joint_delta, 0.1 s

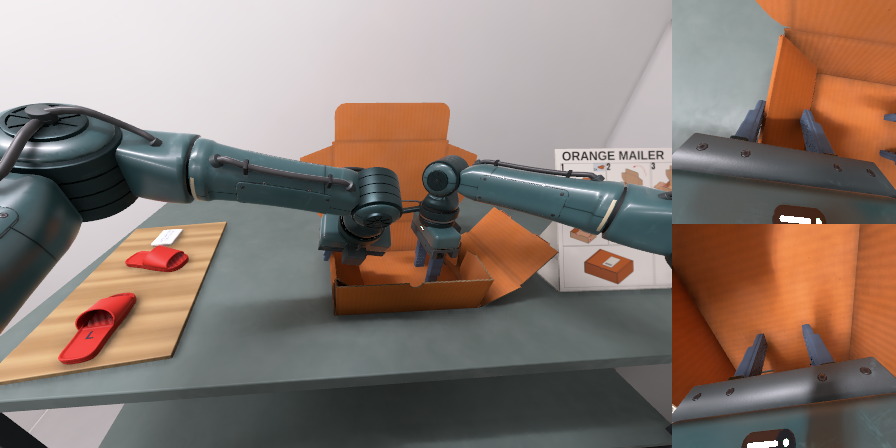R joints 100 34 -98 81 98 -89 -48, 532 -180 15, 0 -1 -100, 100 10 0, 50. L joints 112 6 -106 92 79 -84 88, 514 -3 64, 53 19 -83, 8 -98 -17, 50. Torso joints 247. Base. Head 1 30. Camera 115 1 361, 87 2 -49, 2 -100 0

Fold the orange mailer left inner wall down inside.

R490496493496495507499501 L479496471491502492485480 T497 B500500500
